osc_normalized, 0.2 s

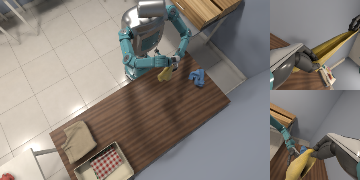R 519 -108 532, -13 23 -96, 36 91 17, 0, tips 13 43 124, 21 49 125, 6 50 127. L 476 -67 314, -20 -97 14, -98 20 0, 2, tips 15 -38 123, 21 -55 125, 4 -56 125. Base. Camera 783 -613 1487, -24 16 -96, 55 83 0

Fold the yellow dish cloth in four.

[0.000, 0.000, 0.000, 0.000, 0.000, 0.000, 1.00, 0.000, 0.000, 0.000, 0.000, 0.000, 0.000, 0.000, 0.000, 0.000, 0.000, -0.001, -0.016, -0.012, 0.007, 0.013, 1.00, 0.013, -0.118, -0.056, -0.006, 0.081, -0.035, 0.000, 0.042, -0.017, 0.000, 0.000, 0.000]
